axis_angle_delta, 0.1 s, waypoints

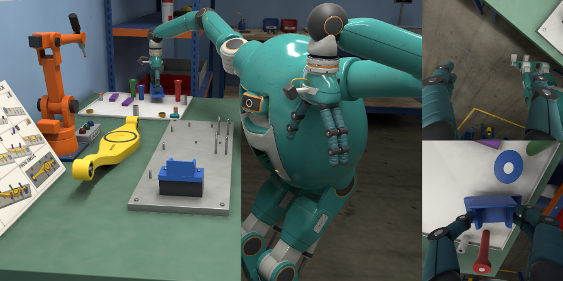R 188 -793 872, 0 1 -100, -22 -97 -1, 62, tips 0 -39 145, 12 40 146, -12 40 147. L 300 465 1035, -1 -1 -100, 0 -100 1, 126, tips 0 75 145, 12 -74 147, -12 -74 147. Base. Camera 842 1087 1330, -42 -84 -34, -90 44 3

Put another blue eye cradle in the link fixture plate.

right position: 1.5 5.1 5.5; rotation: -0.01 0.01 1.00 18.0; gripper: 4.8; thumb: 0.0 2.9 -0.8; index: 0.0 -2.3 -0.4; middle: 0.0 -2.4 -0.5
left position: 0.0 0.0 -0.1; rotation: 0.54 -0.84 0.03 0.5
base: 0.0 0.0 0.0
